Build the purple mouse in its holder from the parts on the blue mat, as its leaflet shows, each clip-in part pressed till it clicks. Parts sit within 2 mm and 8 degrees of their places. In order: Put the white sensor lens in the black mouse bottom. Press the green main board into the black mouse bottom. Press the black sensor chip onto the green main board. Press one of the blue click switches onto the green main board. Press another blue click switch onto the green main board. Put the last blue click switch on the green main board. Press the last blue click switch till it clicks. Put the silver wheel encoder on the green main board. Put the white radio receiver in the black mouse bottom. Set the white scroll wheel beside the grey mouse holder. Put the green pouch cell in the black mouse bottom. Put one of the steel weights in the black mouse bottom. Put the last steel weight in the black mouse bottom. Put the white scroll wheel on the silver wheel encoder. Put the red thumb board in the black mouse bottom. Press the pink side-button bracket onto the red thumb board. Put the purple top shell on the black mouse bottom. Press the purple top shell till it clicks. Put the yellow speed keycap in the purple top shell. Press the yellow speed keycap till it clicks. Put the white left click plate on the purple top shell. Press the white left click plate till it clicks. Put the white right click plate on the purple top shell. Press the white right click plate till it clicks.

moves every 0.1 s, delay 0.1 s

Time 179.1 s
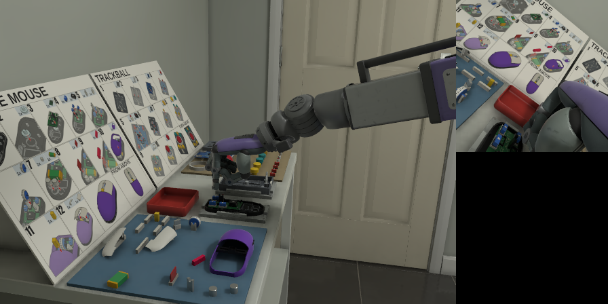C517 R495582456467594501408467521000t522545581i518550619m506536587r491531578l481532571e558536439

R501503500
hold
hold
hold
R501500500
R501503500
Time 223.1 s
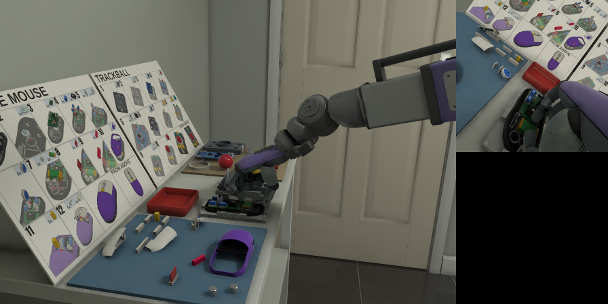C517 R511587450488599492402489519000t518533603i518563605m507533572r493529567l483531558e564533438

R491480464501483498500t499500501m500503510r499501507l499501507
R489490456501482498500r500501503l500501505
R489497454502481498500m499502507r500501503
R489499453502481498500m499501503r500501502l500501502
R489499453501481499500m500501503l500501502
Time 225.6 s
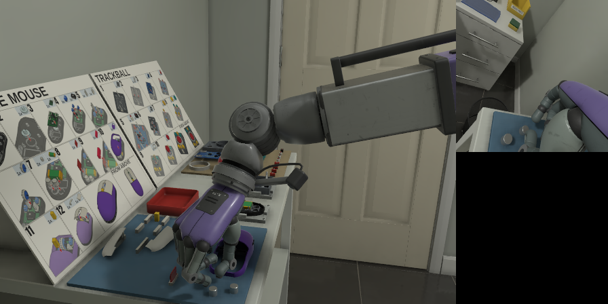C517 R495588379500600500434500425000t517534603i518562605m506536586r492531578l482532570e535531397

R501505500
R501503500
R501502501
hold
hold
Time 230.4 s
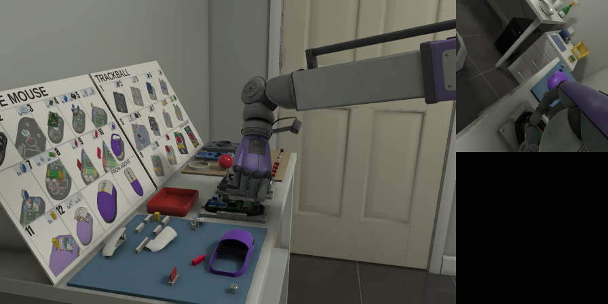C517 R514588449486599504498504400000t518537604i520557603m507532570r493529564l483531557e538531460

R501501499
R501502500
R502501500
R502500500500500499500
R501500500501500496500
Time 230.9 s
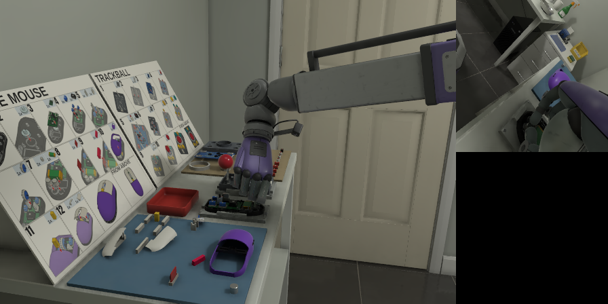C517 R515589449485599504498503400000t518537604i520557603m507532570r493529564l483531557e539532460

R500500500501500492500
R499501500500500490500
R499501500500500491500
hold
hold
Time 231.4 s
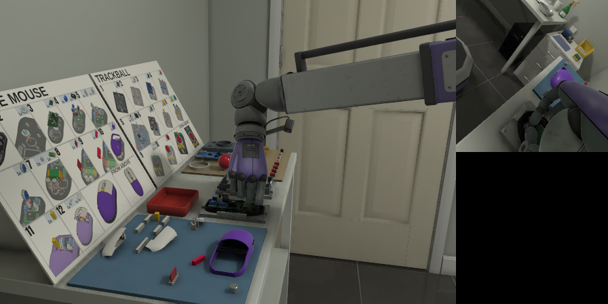C517 R515590449498600504498504400000t518537604i520557603m507532570r493529564l483531557e533532460

Rt500503498i500497499
Rt500501499i500499499
Rt500499500i500501500r500500501
Rr500500501
Rt500498500i500501500r500500499
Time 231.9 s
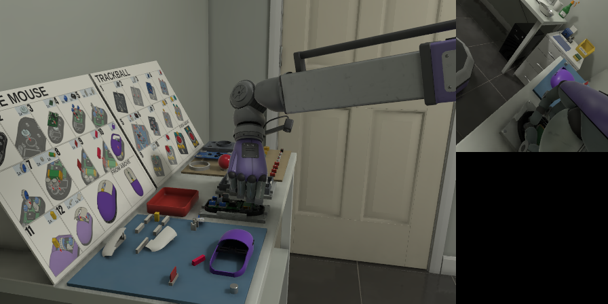C517 R515590449498600504498504400000t518537604i520557603m507532570r493529565l483531557e532532460

Rt500496501i499504501m500501507r499500503l500500505
Rt500497500i499504501m500501511l499500505
Rm500502511r499502509l499501509
R500496500m500503508l500501505
R500484498500504500500i499501500m500502506r500502506
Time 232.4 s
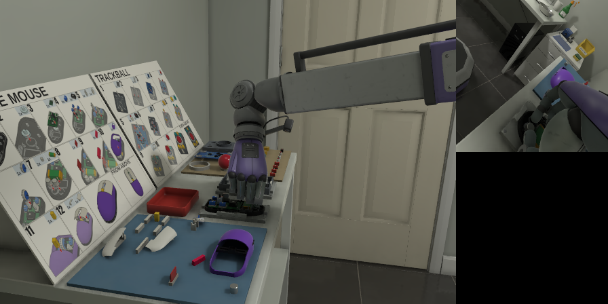C517 R515589449498600504498504400000t518533604i519562604m507534581r492530573l482531564e532532460

R500472493499509500500m500501503r500501503l500501502
R498472480499514500500m500501503r500500503l500501505
R495479467499518500500l500501505
R493489459499519500500
R493495456499519500500
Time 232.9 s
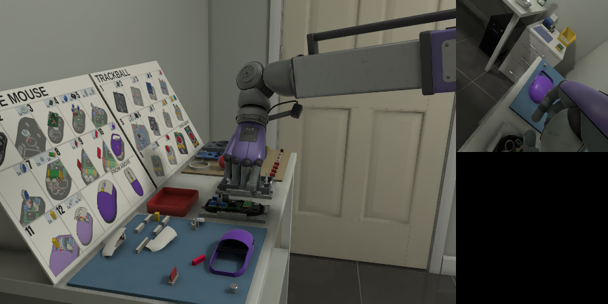C517 R513579439500600504476504403001t518533604i518562604m507536586r492531578l482532569e536524453

R493499456499519500500
R493499456499519501500l500500501
R493499455499519501500
R493499454499519501500
R493500455499519501500
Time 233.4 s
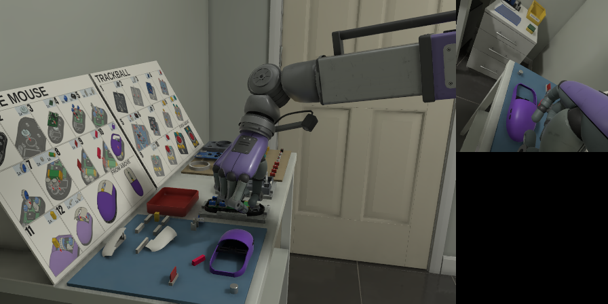C517 R508578415501600502444503417001t518533604i518562604m507536586r492531579l482532570e542522431

R493500456499519501500
R493500456499519501500
R493502456499519502500
R494507459499518502500
R495511464499516501500
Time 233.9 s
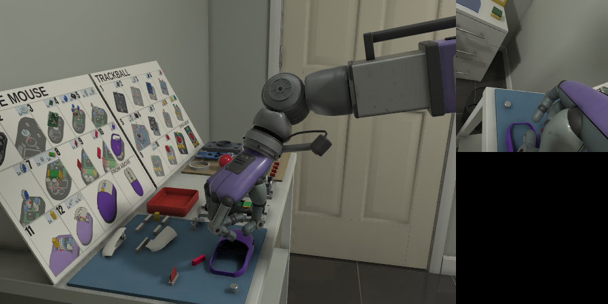C517 R504579392501600501419501441001t518533604i518562604m507536586r492531579l482532570e547523407

R496514473500513501500
R497513483500510501500
R499508492
hold
hold
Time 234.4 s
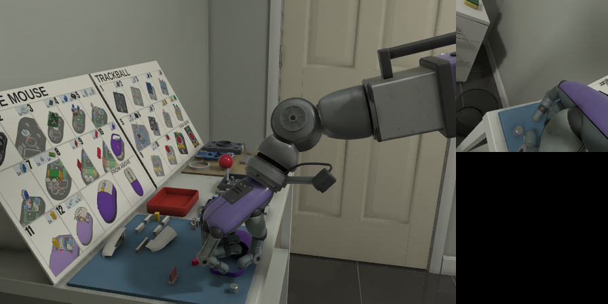C517 R502585382501600500410501456001t518533604i518562604m507536586r492531579l482532570e549528393

hold
R502504498
R503508497
R503509498
R502509500
R501507500
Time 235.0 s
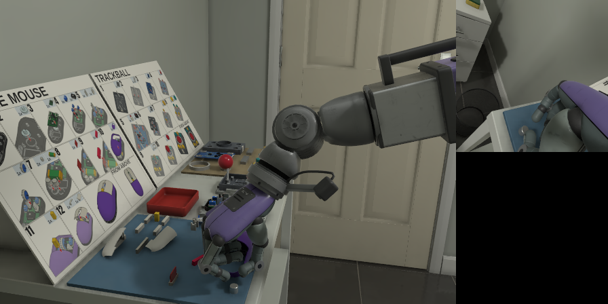C517 R503588381500600500410500456001t518533604i518562604m507536586r492531579l482532570e550530392

R501505500
R501503500
R501502501
hold
hold
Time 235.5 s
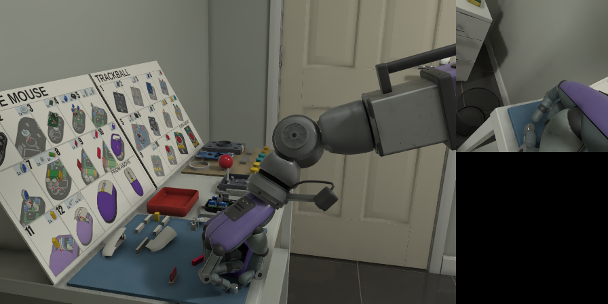C517 R503591381500600500410500456001t518533604i518562604m507536586r492531579l482532570e550533392

hold
Rt499504500i500497500
Rt500505500i501496499
Rt500504500i501495499
Rt500502500i501495499
Rt500502500i501496499
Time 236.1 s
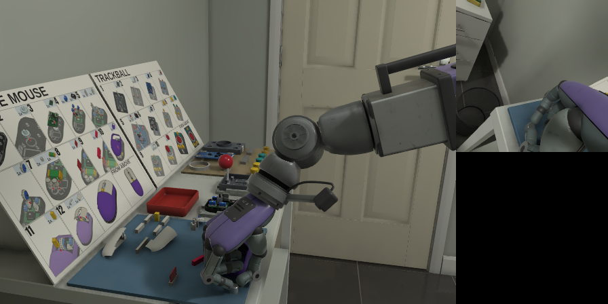C517 R503591381500600500410500456000t518537604i519558604m507536587r492531579l482532570e550533392

Rt500499499i500499499r500500499
Rt500502497i500497498m500498496r500499496l501499497
Rl501499496
Rt501505498i501496498m500498496r500499496
Ri501495498m500498496r500499496l501499496
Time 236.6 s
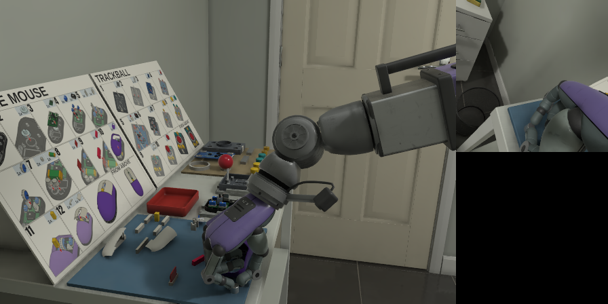C517 R503591381500600500410500456000t518537604i519557603m507535583r492530576l483531567e550533392

R500497500500501501500m500498496r500499496l501499496
R501493500t500505497m500499496r500499496l501500496
R501486501500502500500i501495497m500499496r500499496l501500496
R501479501499502500500m500499496r500499496l501500496
R502471506499504500500m500499496r500499496
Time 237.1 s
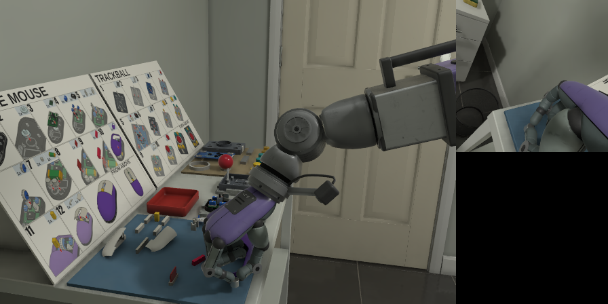C517 R503587381500600500409500458000t518537604i519557604m507532577r492529570l484531561e550531391

R504464517499507500500m500499496r500499496l500500498
R506467531499509500500
R509481544499510501500m500500497r500500497l500500499
R510494552499510501500
R511499555499510500500
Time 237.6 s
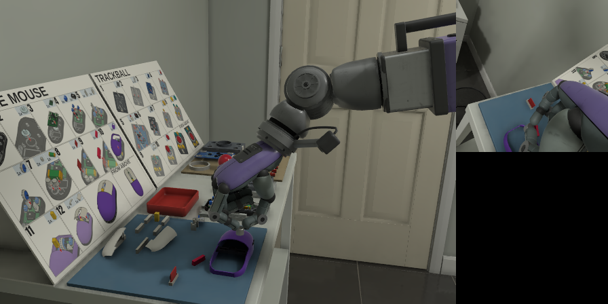C517 R506574395499600498404498471000t518537604i520557604m507531572r492528566l484531557e555519399

R511500555500509500500m500501498r500501498
R511499555500509500500
R511499555500510500500
R511500556500510501500
R511503555500510501500
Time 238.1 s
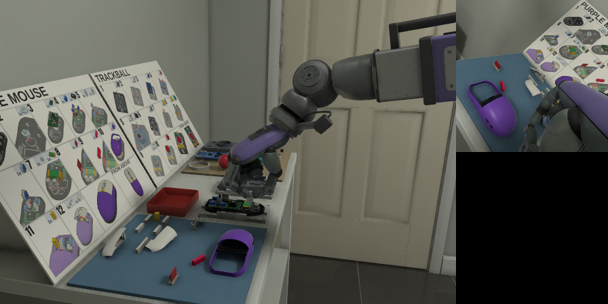C517 R511574424498600496401498488000t518537604i520557604m507532569r492528565l483531557e560519419

R511507553500510500500
R509515543500509500500
R506525528500508501500
R503529513500506500500
R501524504501504500500
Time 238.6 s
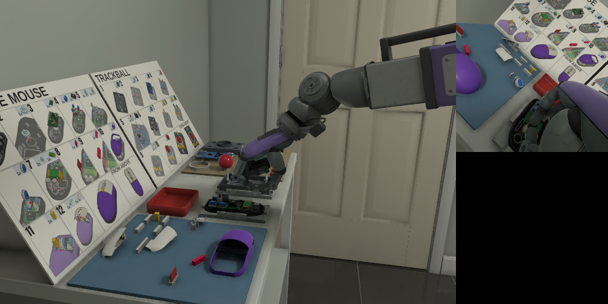C517 R515582445496600495400496505000t518537604i520557604m507532569r492528565l483531557e565525436

R501516501501502500500
hold
hold
hold
hold
R501500500501500504500
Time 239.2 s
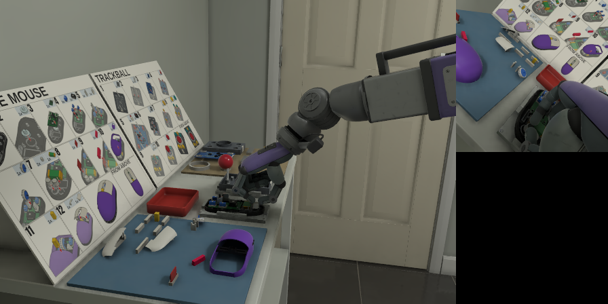C517 R515587446496600496400496507000t518537604i520557604m507532569r492528565l483531557e565531436

R502501500501500509500
R502500499501500511500
R502500499501500510500
R502501500501500506500
R501501501500500503500
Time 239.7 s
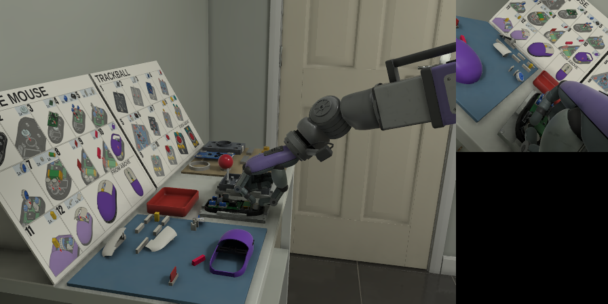C517 R515588446483599498402483507000t518537604i520557604m507532569r492528565l483531557e570535435

R500501500
R501502500
hold
R502500500500500499500
R501500500500500496500
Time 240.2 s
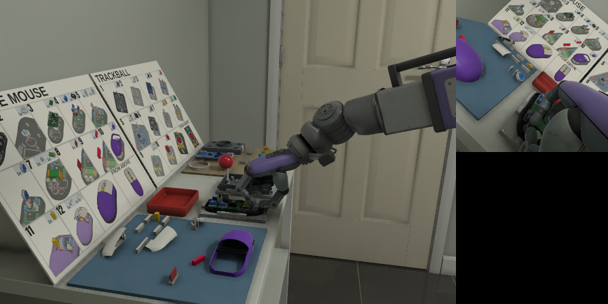C517 R515589446480598498402481507000t518537604i520557604m507532569r492528565l483531557e571537435

R500500500500500492500
R499501500500500490500
R499501500500500491500
R500500500500500495500
hold
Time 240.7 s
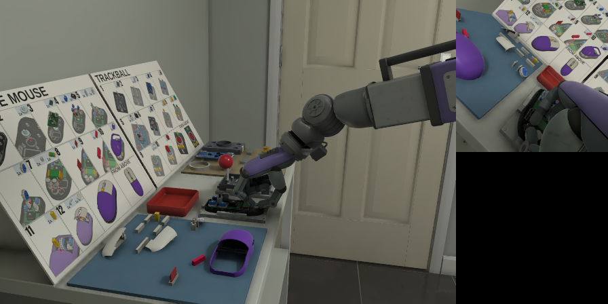C517 R515589446493600497400493507000t518537604i519557604m507532569r492528565l483531557e566534435

hold
hold
Rt500502499i500497498
Rt501500500i500501500r500500501
Rt500499500r500500501
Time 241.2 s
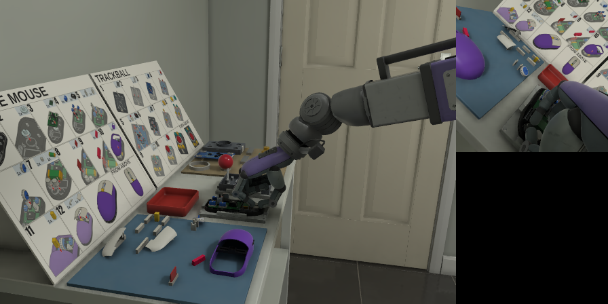C517 R515589446495600497400495507000t517537604i519557604m507532569r492528565l483531557e565533435

Rr500500499
Rt500498500i500501500r500500499
Rt500497500i500503501m500500504r500500502l500500502
Rt500498500i499503501m500501510r499501506l499500508
Rm500502509r499501506
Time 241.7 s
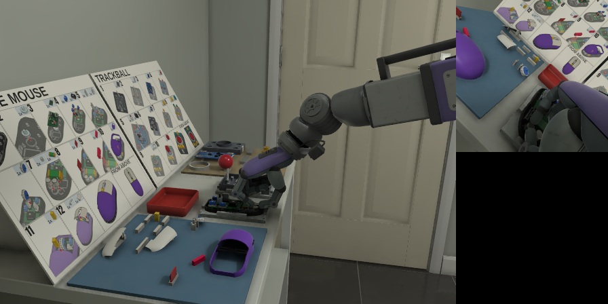C517 R515590446495600497400495507000t518535604i519559604m507532570r493528566l483531557e565533435

R499494499502501500500i499502500
R496485498506501500500i500502500r500501502l500501502
R492482495511502499500i500501500m500501503r500501502l500501502
R486487493515503498500m499501505r500501503l500501502
R481493491517504498500i500499500m499501505r500501503l500501502
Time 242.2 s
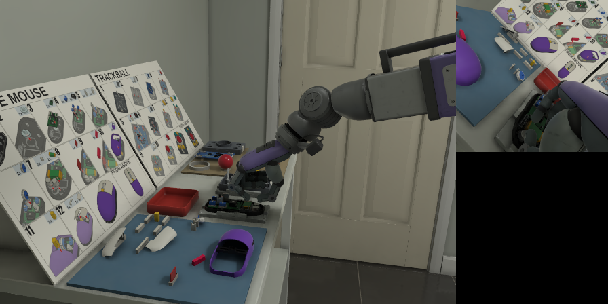C517 R513585445495600506400495508000t518534604i519562604m507534580r492530573l482531565e564529431

R479496490517503498500m500501504r500501503l500501505
R479498489518503498500m500501503
R479499490518503498500
R479500490518503498500
R478500490518503498500
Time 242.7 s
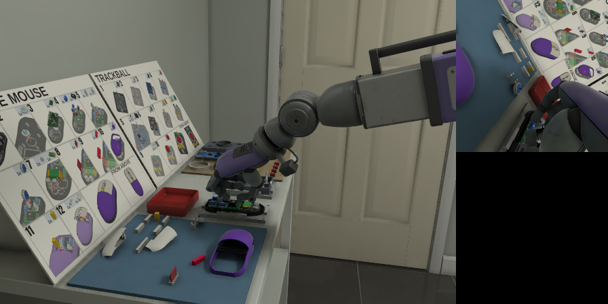C517 R502583441501593536401496513000t518534604i519561604m506536586r492531578l482532570e553529414

R479501490517503498500
R479501490517504498500
R480501491517504497500
R481500492516503497500
R487499495512502498500
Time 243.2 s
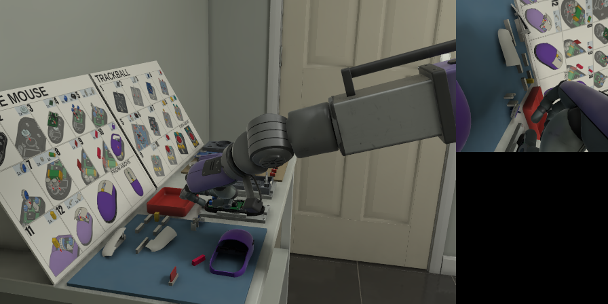C517 R491583437508578563402496518000t518534604i519561604m506536586r492531578l482532570e539536398

R495499498
hold
hold
R500504499498498499500t500497500i499504500
R499509497496497497500t500494502i499506501
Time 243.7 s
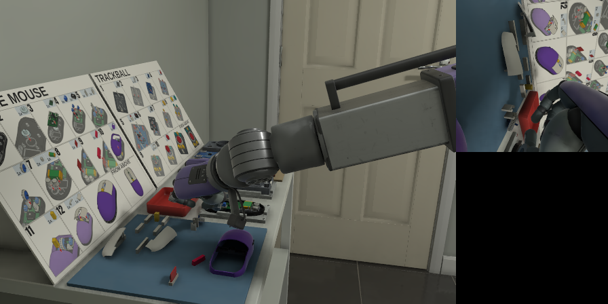C517 R487583436511570570402496519000t518534604i519561604m506536586r492531578l482532570e534538393

R500511498
R501510500t500497500
R501508501
R501506501i500501500
R501504500
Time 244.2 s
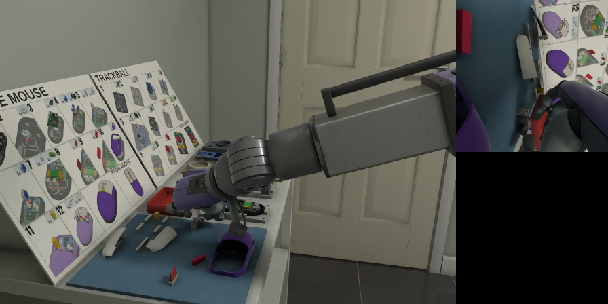C517 R487589435511572568401499517008t518528604i518567605m506536586r492531578l482532570e533541394

R501502500
R501501501
hold
hold
hold
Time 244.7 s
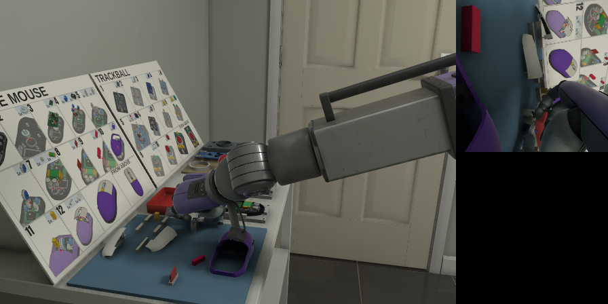C517 R487590435511572568401499517008t518528604i518567605m506536586r492531578l482532570e533543394

Rt500504500i500496500
R501499500t500505500i501495499
Ri501495499
Rt500499499i500499499
Rt500502498i500497498m500500498r500499498l501500499
Rt500504497i500495498m500498496r500499496l501499496
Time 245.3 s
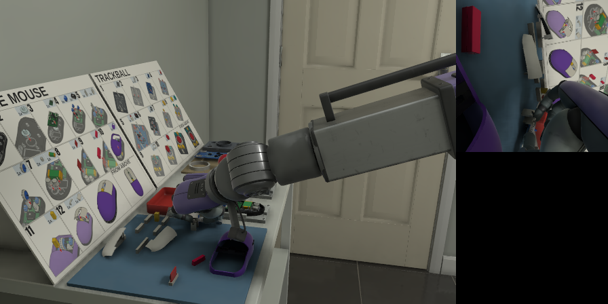C517 R487590435511572568401499517005t518530604i518564605m506536586r492531578l482532570e533543394

Ri501496498m500498496l502499496
Rt501505498i501495498m500498496r500499496l502499496
R501494501498500500500m500498496r500499496l501499496
R501485501494501501500m500499496r500499496l501499496
R502480503490501502500m500499496r500499496l501499496
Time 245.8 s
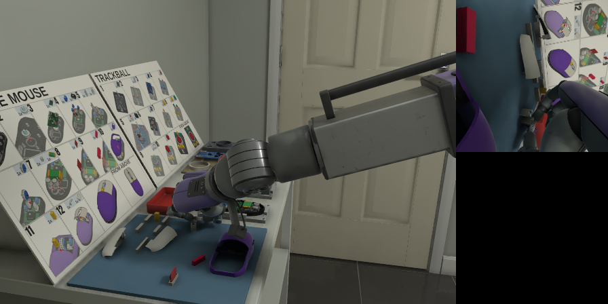C517 R487589435511574567401499517002t518531604i519563604m506533580r492530572l484530563e533542395

R503481505486502502500t500505497m500499496r500499496
R504484507483502503500m500499496r500499496l500500498
R505486509482502503500m500499496r500499496
R507488512482502503500
R508491513482502503500i500496499m500500497r500500496l500501499
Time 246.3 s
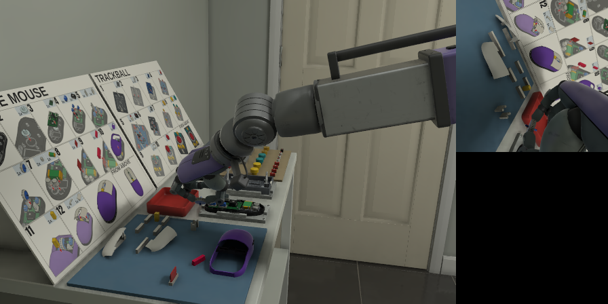C517 R488581437509590543402500520001t518531605i518563604m507532574r492528567l483530559e535529405

R508493514482502504500
R508495515482502504500
R509497515482502504500m500501498r499501498l501501499
R509498515482502504500
R509499515482502504500
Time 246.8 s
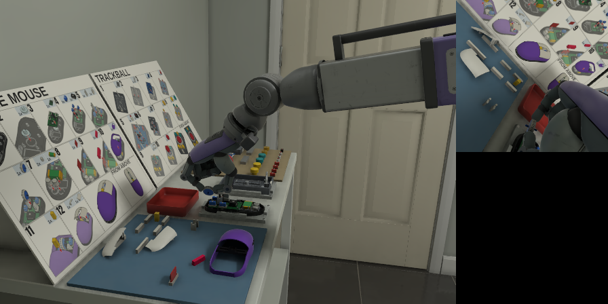C517 R492579443504599512403501524001t518531604i518563605m507532570r492529565l483531557e540524422

R508499515483502504500
R509500515483502504500
R509502514482502504500
R508504513484501504500
R507506511489501503500
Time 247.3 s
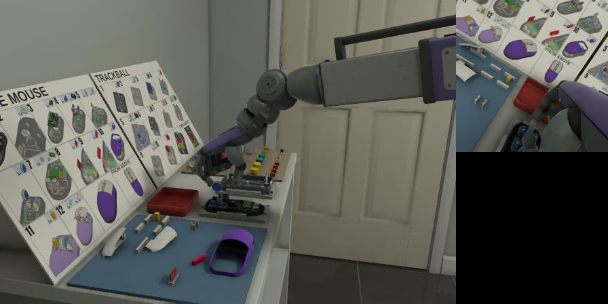C517 R496580449497598481404502526002t518531604i518564605m507533570r492529564l483531556e546525440

R505506507494501502500
hold
hold
hold
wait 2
R501500499
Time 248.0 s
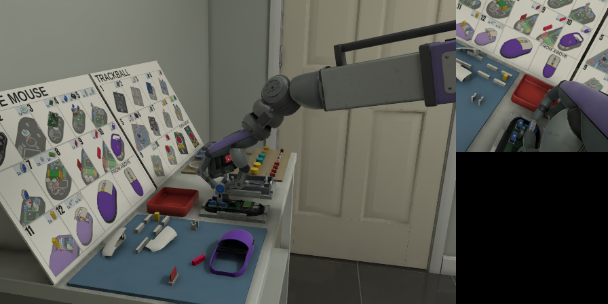C517 R497582452494596473404502527002t518531604i518564605m507533570r492529564l483531556e548528447

hold
hold
hold
R501499500499500502500
R501500500499500504500
R502500499499500504500
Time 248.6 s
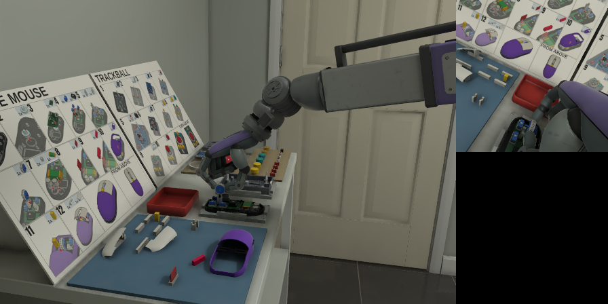C517 R497582451493596472404500527002t518531604i518564605m507533570r492529564l483531556e548529447

R502500499499500504500
R501501500
R501503500499500501500
R501504500
R501503500
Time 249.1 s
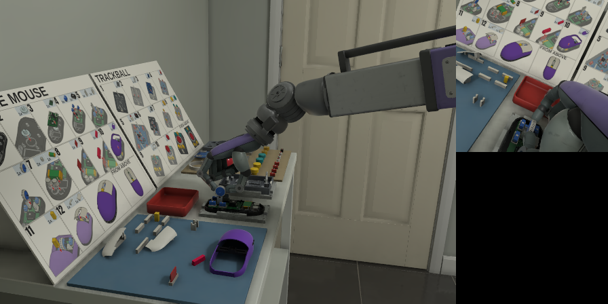C517 R497583451489595471404497527002t518531604i518564605m507533570r492529564l483531556e550531447

R501503500
R501503500
R501502500
R501501500
R501501500
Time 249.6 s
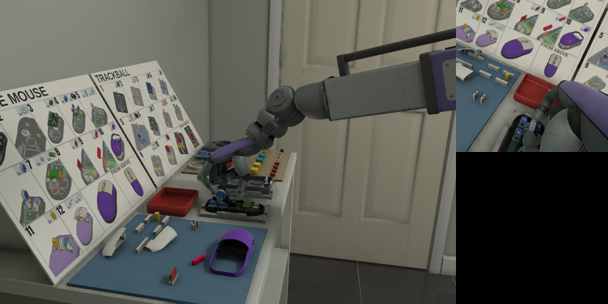C517 R497585451489595471404497527002t518531604i518564605m507533570r492529564l483531556e550533447

R501501500
R501501500
R501501500
hold
hold
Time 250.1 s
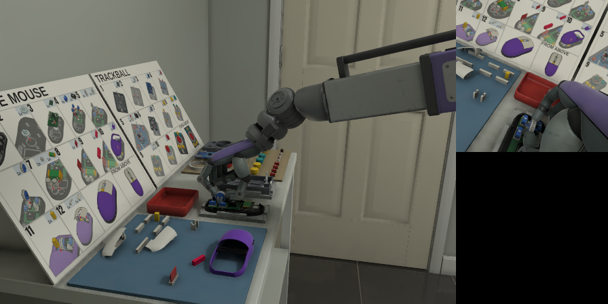C517 R497586451489595471404497527002t518531604i518564605m507533570r492529564l483531556e550534447

hold
Rt500503498i500498499r500500499l500500501
Rt500499500i500499500r500500501l500500501
Ri500501500r499500500l501500500
Rr500500499l501500500
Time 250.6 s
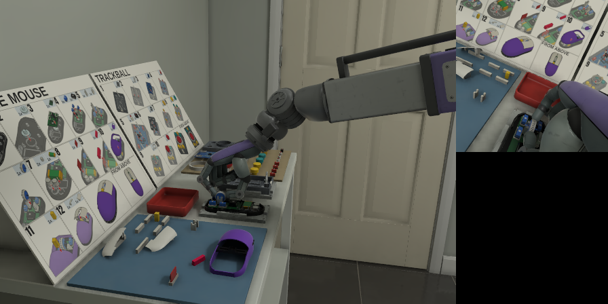C517 R497586451489595471404497527002t518531604i518564605m507533570r492529565l483531557e550534447

Rt500499500i500501500r500500499
Rt500498500i500501500
Rt500497500i499503500
hold
Rm500500501r500500501l500500501
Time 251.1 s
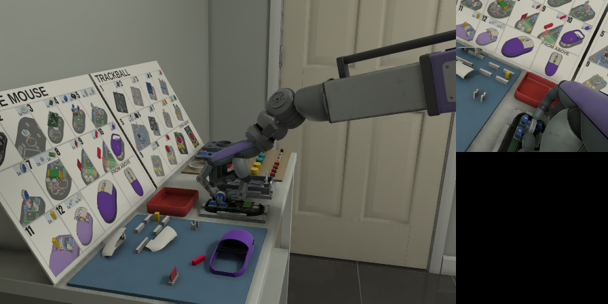C517 R497586451489595471404497527007t518528604i517568605m507533570r492529565l483531556e550534447

Rm500501508r500500503l500500502
R500497500m500502509r499501509l499500507
R500494500i500499500m500502509l500500510
R501489500m500501504r499502508l500501507
R501485500m500501503r500501503
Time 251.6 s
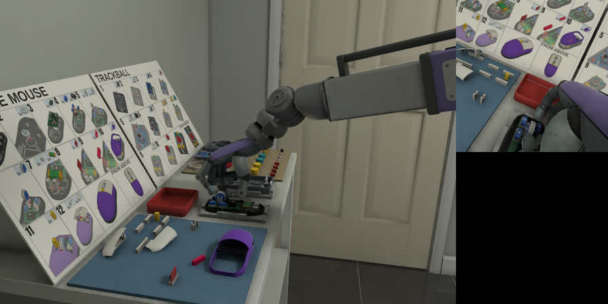C517 R497585451489595471404497527009t518527604i517568605m507534580r491530574l482531565e550533447

R501487500m500501503r500501503l500501502
R501493500l500501502
Rm500501503l500501504
Rm500501503
Rl500500502
R500494495501500500500t500503500i501496499m499501503l500500502
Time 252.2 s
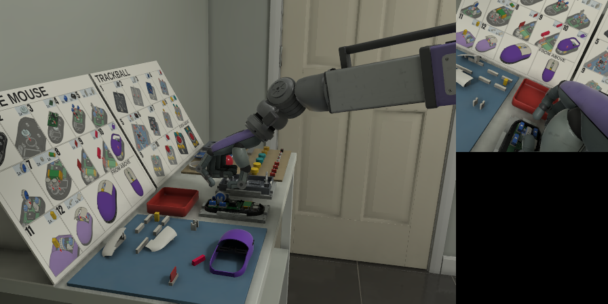C517 R497581451489595471404497527009t518527604i517568605m507536585r491531578l482533569e550529447

R497485485503500500500t500505500i501495499
R494481473504501499500i501495499m500500501l500500501
R491484461505501499500
R489490454506501499500t500502500
R488495451506502499500t500498499i500499499
